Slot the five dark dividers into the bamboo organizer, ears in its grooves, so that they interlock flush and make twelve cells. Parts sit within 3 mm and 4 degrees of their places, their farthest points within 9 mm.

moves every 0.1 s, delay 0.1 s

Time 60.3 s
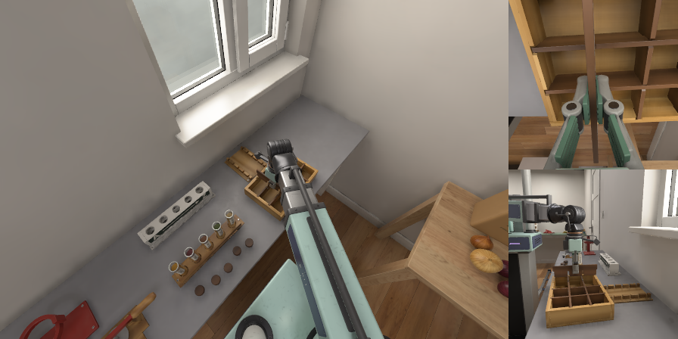C557 R520688353501600500565500576005e525629328 E544557

R500508500
hold
hold
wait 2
R500501500500499500500
R500504500
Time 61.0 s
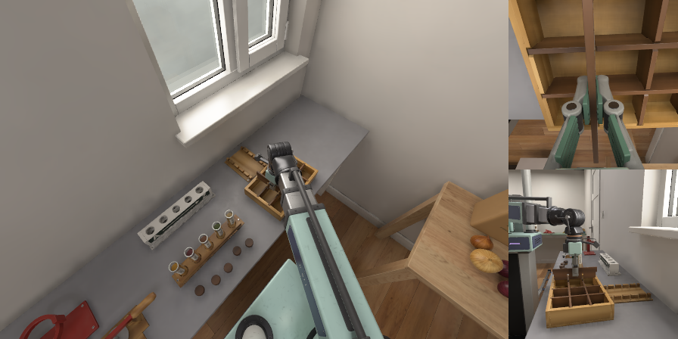C557 R520691353500600500565500576005e525632328 E544557

R500506500
R500507500
R500507500
R500506500
R500506500
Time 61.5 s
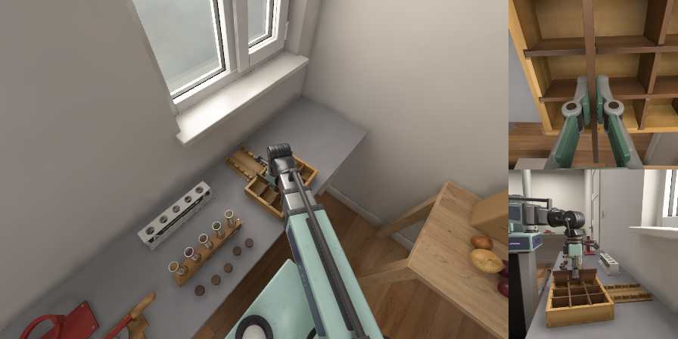C557 R520693353500600500564500577005e525634328 E544557

R500506500
R500507500
R500508500
R500509500
R500509500
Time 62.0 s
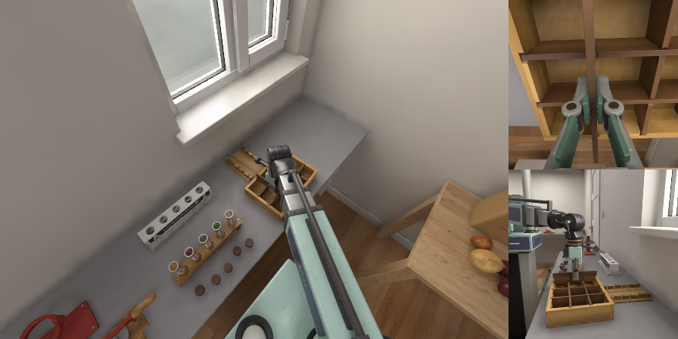C557 R520695353500600500564500577005e525635328 E544557

R500509500
R500508500
R500508500
R500508500
R500508500
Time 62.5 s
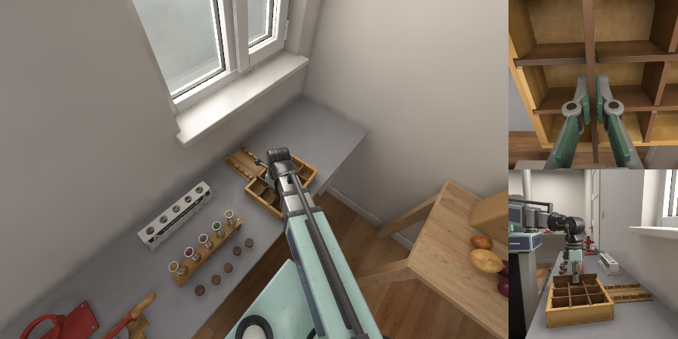C557 R520699353500600500564500577005e525638328 E544557

R500508500
R500509500
R500509499
R500509499
R500509499
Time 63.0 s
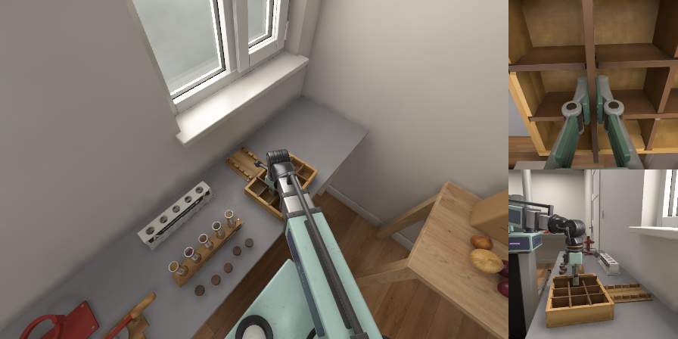C557 R520701353501600500564500577005e525641329 E544557

R500508499
R500508499
R500508500
R500509500
R500508500
